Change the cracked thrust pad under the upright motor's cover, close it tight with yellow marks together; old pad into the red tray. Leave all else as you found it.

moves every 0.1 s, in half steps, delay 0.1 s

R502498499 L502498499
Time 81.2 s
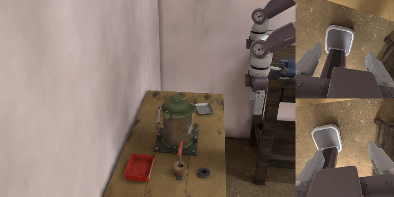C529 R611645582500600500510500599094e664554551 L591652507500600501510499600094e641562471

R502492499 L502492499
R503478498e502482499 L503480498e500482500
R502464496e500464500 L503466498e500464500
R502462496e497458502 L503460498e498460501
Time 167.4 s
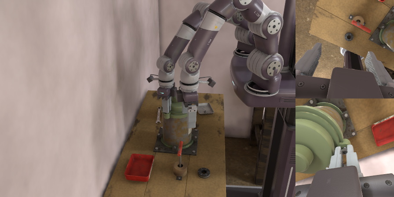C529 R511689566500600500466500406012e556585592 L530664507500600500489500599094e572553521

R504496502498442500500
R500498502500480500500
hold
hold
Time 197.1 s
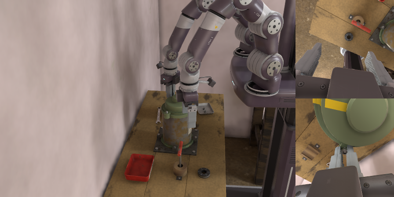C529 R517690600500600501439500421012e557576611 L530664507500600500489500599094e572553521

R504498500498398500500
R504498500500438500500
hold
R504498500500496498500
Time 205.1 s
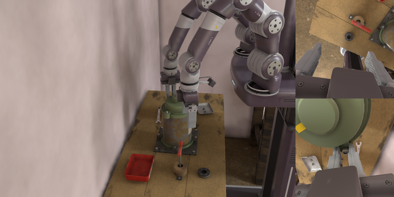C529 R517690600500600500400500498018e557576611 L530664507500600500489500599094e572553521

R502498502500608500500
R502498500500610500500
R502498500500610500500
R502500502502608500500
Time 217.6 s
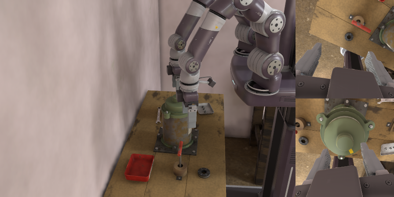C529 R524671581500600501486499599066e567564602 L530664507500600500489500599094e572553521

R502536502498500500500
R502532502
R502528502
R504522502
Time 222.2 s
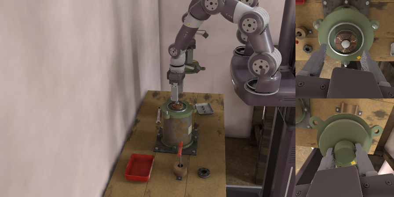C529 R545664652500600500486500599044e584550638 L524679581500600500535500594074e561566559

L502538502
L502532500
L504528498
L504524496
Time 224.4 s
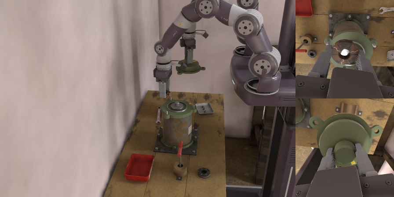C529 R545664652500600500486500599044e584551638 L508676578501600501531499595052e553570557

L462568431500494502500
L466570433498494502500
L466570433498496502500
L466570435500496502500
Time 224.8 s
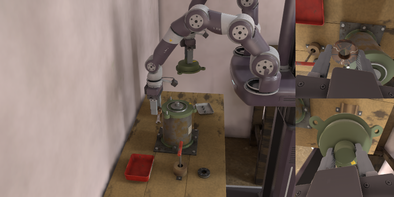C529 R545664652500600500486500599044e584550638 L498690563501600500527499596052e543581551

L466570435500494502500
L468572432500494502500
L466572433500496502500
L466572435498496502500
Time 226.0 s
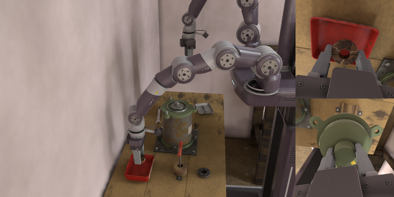C529 R545664652500600500486500599044e584550638 L478729529501600501518499598052e528622530

hold
hold
hold
L502520496500498500500
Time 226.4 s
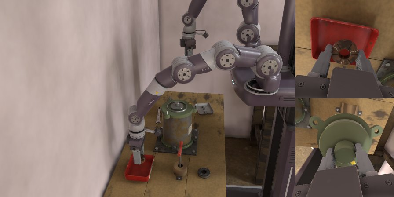C529 R545664652500600500486500599044e584550638 L478729529500600501518499598052e528622530

Re506498497 L501542492498496500500e496546498
L501546494
L502538496
L502532498
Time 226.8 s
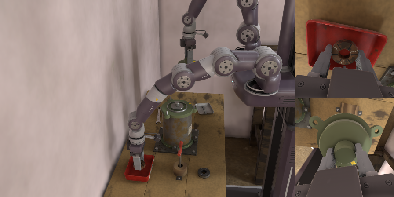C529 R545664652500600500486500599044e584551637 L478737528501600500516500599052e527630530

L504528500
L502516500
hold
hold
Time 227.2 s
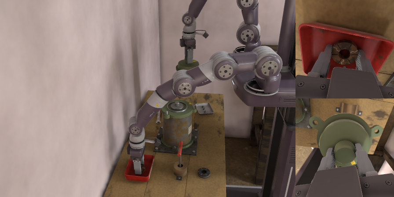C529 R545664652500600500486500599044e584551637 L478742528500600500516500599052e528637530

hold
L502500498502500502514
hold
L504500498500500500500
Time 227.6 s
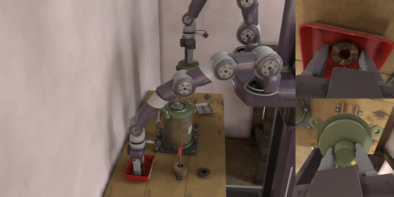C529 R545664652500600500486500599044e584551637 L478743528500600500516500599066e529637530

L504498500
L504480500
L504454500
L512436499
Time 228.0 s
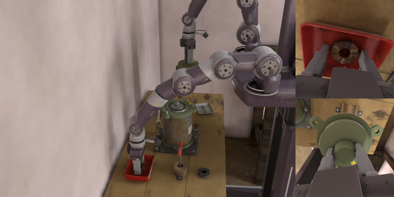C529 R545664652500600500486500599044e584551637 L478740528500600500516500599066e528635530

L528432498
L550432494
L574432492
L588432490
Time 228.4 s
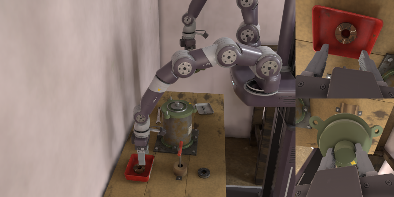C529 R545664652500600500486500599044e584551637 L485726527499600500516500599066e528616530

L589432490
L590434492
L590434492
L589434490
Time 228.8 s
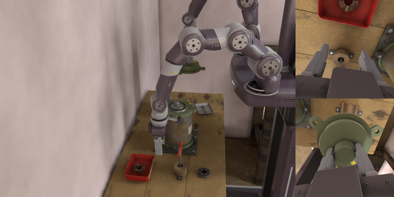C529 R545664652500600500486500599044e584551637 L504712526499600500516500599066e535594528

L591438490
L595450490
L602468491
L602500491
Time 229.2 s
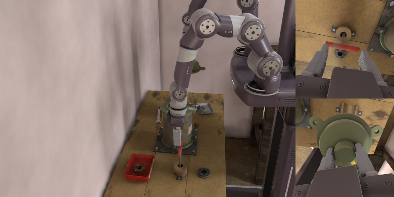C529 R545664652500600500486500599044e584551637 L523700524499600500516500599066e546577527

L591538490
L576568492
L560584495
L550586496
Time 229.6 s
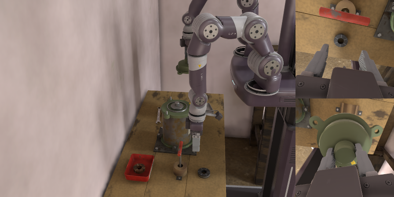C529 R545664652500600500486500599044e584551637 L541710523500600500516500599066e547581524

L542580494
L534566495
L528550498
L518528498
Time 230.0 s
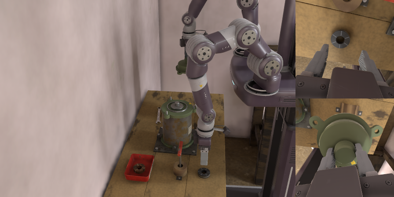C529 R545664652500600500486500599044e584551637 L550727522500600500516500599066e542599521

L508510499
hold
hold
L497522488502500500508
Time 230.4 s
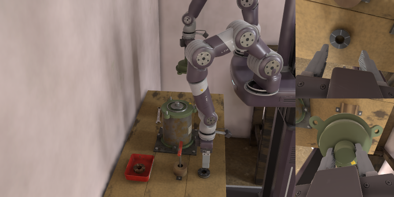C529 R545664652500600500486500599044e584551637 L551730522500600500516500599066e542603520

L492546481
L493548485
L495540490
L497532494
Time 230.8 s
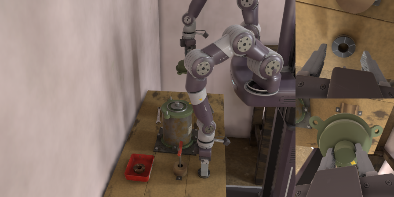C529 R545664652500600500486500599044e584551637 L549739519501600501516499599074e541611517

L500526498
L502516500
hold
hold
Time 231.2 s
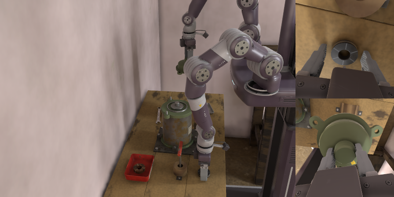C529 R545664652500600500486500599044e584551637 L549744519500600500516500599074e540617516

hold
L502498500500500502460
L502498500500500502460
L502498498500500500460
L502498498500500500490
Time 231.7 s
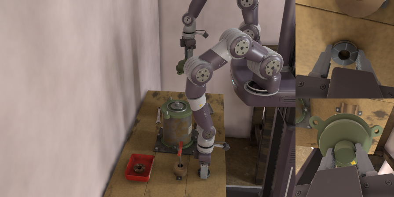C529 R545664652500600500486500599044e584551637 L549744519500600500516500599051e540617516

L502484500500500500490
L502460502500500500490
L497440510
L492432527500502500500
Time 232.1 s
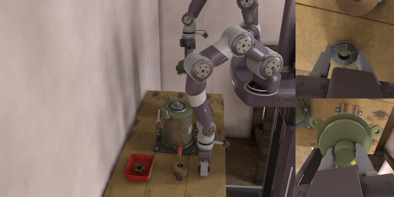C529 R545664652500600500486500599044e584551637 L549738519500600500516500599051e540613517

L487428541500504500500
L482424550500506500500
L480422552502506500500
L481422554502506498500
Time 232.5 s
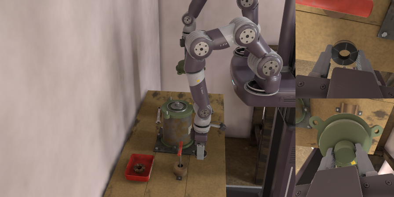C529 R545664652500600500486500599044e584551637 L545722529499600499519501598051e542597527

L481422554502506498500
L480424552
Re508496497 L482428548500504500500e518434541
Re508498497 L484432544500506500500e515440537
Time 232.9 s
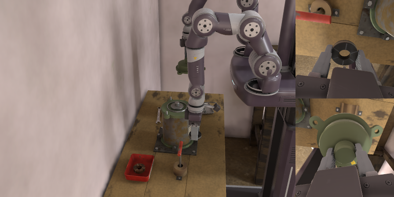C529 R545664652500600500486500599044e584551637 L540705541500600500523500597051e548580539

L484436544500506500500e527448530
Re494496503 L484434548
L483426554502504500500
R504488498 L477424560502506500500
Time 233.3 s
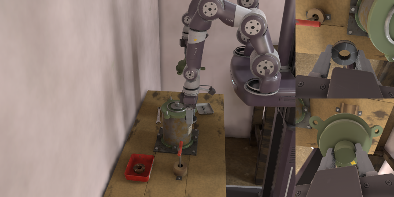C529 R545664652500600500486500599044e584551637 L536690552500600500526500596051e554567546

L475432564500508500500
L472450573500508500500
L469472579502506500500
L468498575502506500500
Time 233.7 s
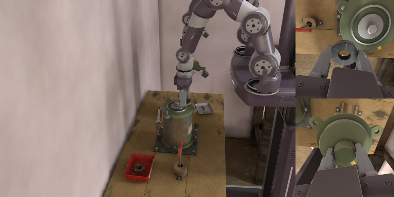C529 R545664652500600500486500599044e584551637 L530678567500600499532501595051e562560552

L473518565502506500500
L482524550
L489522533502502502500
L495514516
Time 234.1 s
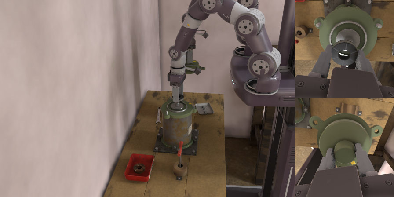C529 R545664652500600500486500599044e584551637 L525681581500600500535500594051e559565560

hold
hold
hold
L502508496
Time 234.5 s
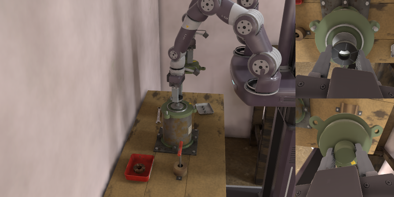C529 R545664652500600500486500599044e584551637 L524683582500600500535500594051e558567562

L500516496
L500518498
L502516498
L504514498
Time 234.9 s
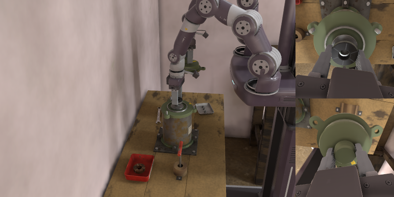C529 R545664652500600500486500599044e584551637 L524686582500600500535500594051e556569563

L504514498
L502516498
L502518496
hold
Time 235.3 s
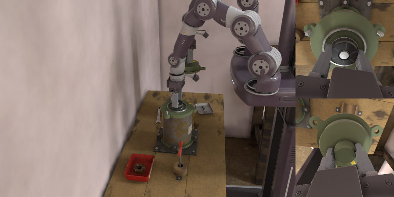C529 R545664652500600500486500599044e584551637 L524690582500600500535500594051e554572564

hold
L504500498
hold
L504500498500500500515
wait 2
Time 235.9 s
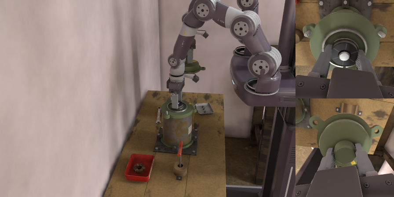C529 R545664652500600500486500599044e584551637 L524691582500600500535500594065e554573564

hold
L502484496
L501460494
R498486482 L504448478500498500500
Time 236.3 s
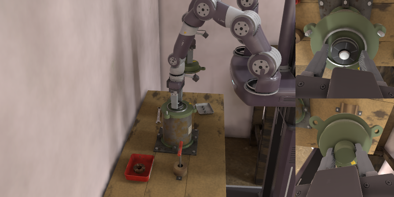C529 R545664652500600500486500599044e584551637 L524689582500600500535500594066e554572564

R490480455 L506452451500492500500
R482476427 L508462425500488500500
R478474412 L508470409500484500500
R476474406 L510474401500482498500
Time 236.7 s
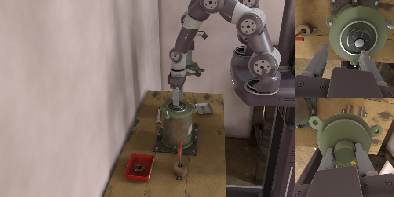C529 R542662641500600500486500599044e584550633 L525680570500600501529500596066e558564556

R474476406 L510474401498482498500
R474482406 L510474401498482500500
R474488408 L510476403498482500500
R476492406 L510476403498482500500
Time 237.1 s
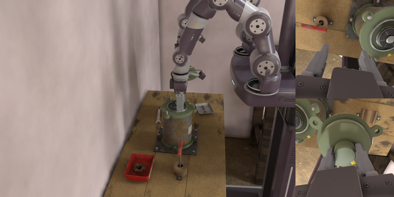C529 R535660620500600500486500599044e582550625 L526674548500600501515499599066e562558543

R476498406 L510474403498484500500
R474504406 L510474401498484500500
R474508408 L510474401498482498500
R477510414 L508476409498482498500
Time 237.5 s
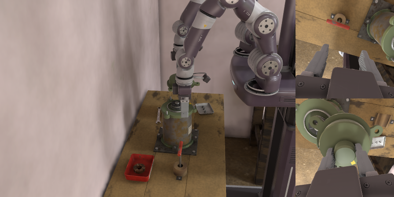C529 R530663600501600501486500599044e576554615 L528669527500600501502499600066e567554531

R479510420 L507478417498484500500
R482510435 L506480431498488500500
R488510455498500502500 L506484449498492500500
R494512474 L505490469498494500500
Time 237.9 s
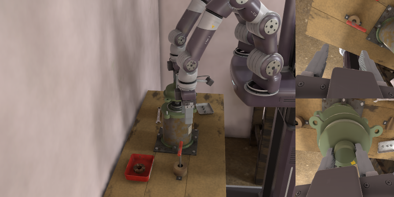C529 R525668583501600500486500599044e570560605 L529665510500600501491499600066e570552523

R499516492
R502510500 L504496500
R502498502
L504498502498500500500
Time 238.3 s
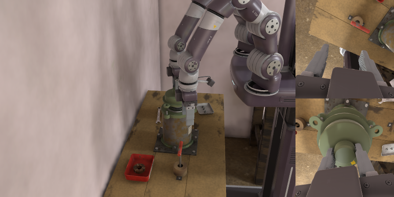C529 R524673581500600500486500599044e567564602 L529664507500600501489499599066e571552521

R504488502
hold
R504494502
R504504502
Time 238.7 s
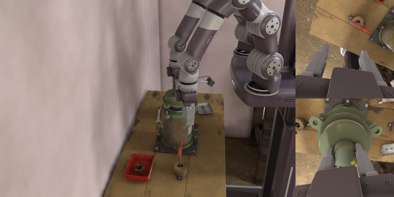C529 R524673581500600500486500599044e567564602 L529664507500600500489500599066e571552521

R504510502500498500500
R502508502
R502506502
R502504502
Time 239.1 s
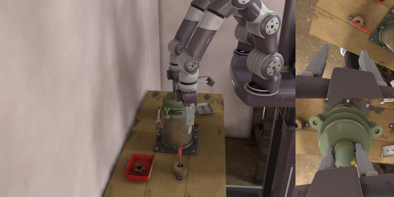C529 R524677581500600500485500599044e566567601 L529664507500600500489500599066e571552521

R504504502
R504504502
R502506502
R502508502
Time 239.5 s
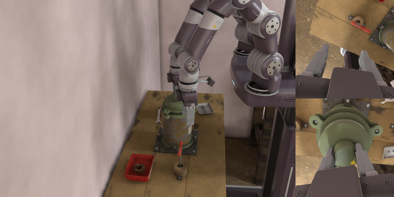C529 R524681581500600500485500599044e564569600 L529664507500600500489500599066e571552521

R502504502
hold
R504492502
hold
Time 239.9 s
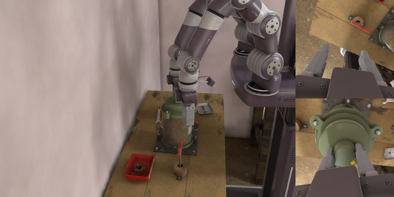C529 R524683581500600500485500599044e563570600 L529664507500600500489500599066e571552521

hold
R504500502500500500512
hold
hold
L500498500
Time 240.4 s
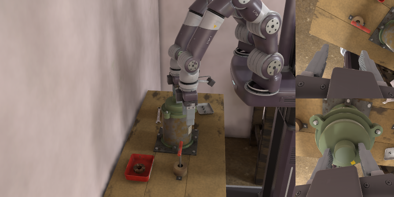C529 R524683581500600500485500599056e563570600 L529664507500600500489500599066e570552521

R502486504
R504458506500498500500
R514446521500490500500
R528452548500478500500
